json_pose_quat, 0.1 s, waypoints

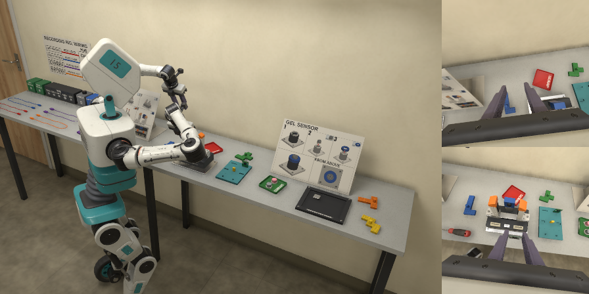R 428 -72 198, 41 25 -88, 53 -85 1, 37. L 507 205 271, 37 23 -90, 54 -84 0, 49. Base. Camera -265 -1614 1178, 42 75 -51, 87 -48 2
{"right": {"position": [0.428, -0.072, 0.198], "rotation": [0.065, -0.931, -0.269, -0.240], "gripper": 0.037}, "left": {"position": [0.507, 0.205, 0.271], "rotation": [0.061, -0.936, -0.273, -0.215], "gripper": 0.049}, "base": [0.000, 0.000, 0.000]}

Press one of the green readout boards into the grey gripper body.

{"right": {"position": [0.422, -0.002, 0.177], "rotation": [0.073, -0.927, -0.271, -0.249], "gripper": 0.027}, "left": {"position": [0.508, 0.204, 0.270], "rotation": [0.061, -0.936, -0.273, -0.212]}, "base": [0.000, 0.000, 0.001]}
